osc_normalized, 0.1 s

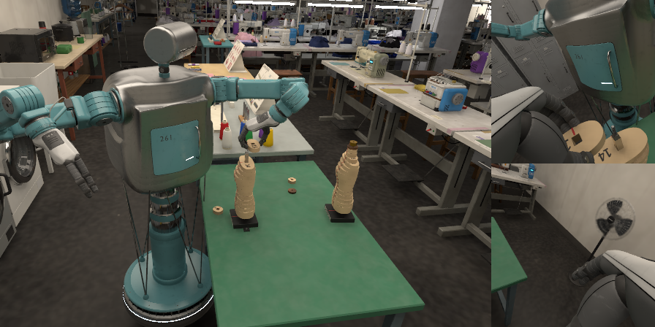R 418 -401 423, 0 31 -95, 100 0 0, 96, tips 15 -11 123, 21 103 125, 4 104 125. L 389 167 372, -28 14 -95, 47 89 0, 36, tips 16 -22 124, 22 -73 125, 5 -74 125. Base. Camera 1231 -571 866, -68 57 -46, 62 78 4

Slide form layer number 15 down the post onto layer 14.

[0.000, 0.000, 0.000, 0.000, 0.000, 0.000, -1.00, 0.000, 0.000, 0.000, 0.000, 0.000, 0.000, 0.000, 0.000, 0.000, -0.063, 0.025, -0.001, 0.000, 0.000, 0.000, 0.55, 0.000, 0.000, 0.000, 0.000, 0.000, 0.000, 0.000, 0.000, 0.000, 0.000, 0.000, 0.000]
